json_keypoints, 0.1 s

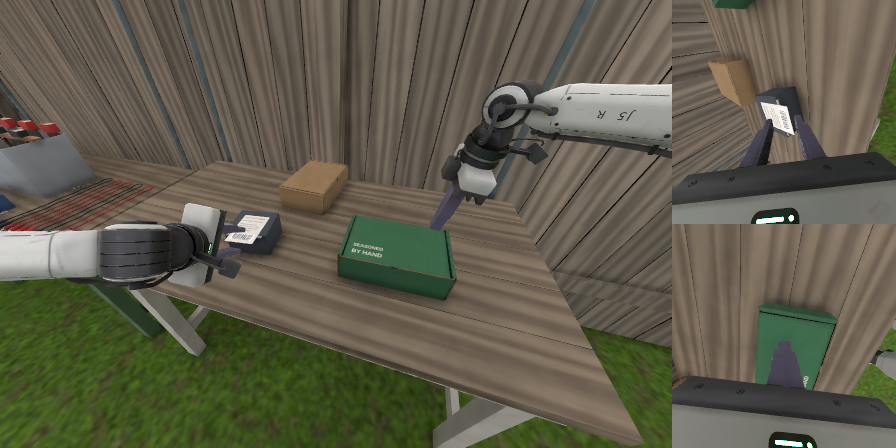R 567 -226 148, 14 11 -98, -96 26 -11, 0. L 535 240 119, 77 2 -64, -63 20 -75, 40. Base. Camera 156 1 472, 78 1 -62, 2 -100 0
{"right": {"points": [550.2, -238.9, 266.2, 576.6, -228.4, 149.2, 557.4, -223.3, 147.0]}, "left": {"points": [442.7, 238.4, 195.5, 516.1, 246.4, 96.3, 553.8, 234.2, 141.3]}, "base": [0.0, 0.0, 0.000]}

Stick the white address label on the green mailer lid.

{"right": {"points": [550.2, -238.7, 266.3, 576.8, -228.4, 149.4, 557.2, -223.1, 147.1]}, "left": {"points": [434.6, 243.3, 185.4, 511.0, 260.1, 89.6, 547.8, 253.1, 136.4]}}
